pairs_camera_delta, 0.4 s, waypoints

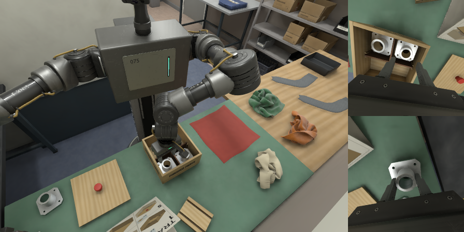R -513 444 571, -3 64 77, -95 21 -21, 47. L -31 172 724, -3 64 77, -82 42 -38, 55. Base. Camera 1639, 4 -64 -77

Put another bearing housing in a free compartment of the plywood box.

R: position x=+3 y=-43 z=-51 rotation rx=+0.0 ry=-0.1 rz=+0.0 grip=-10 | L: position x=+1 y=-1 z=+0 rotation rx=-0.1 ry=+0.0 rz=+0.0 | base forward=+0 left=+0 turn_left=+0.0
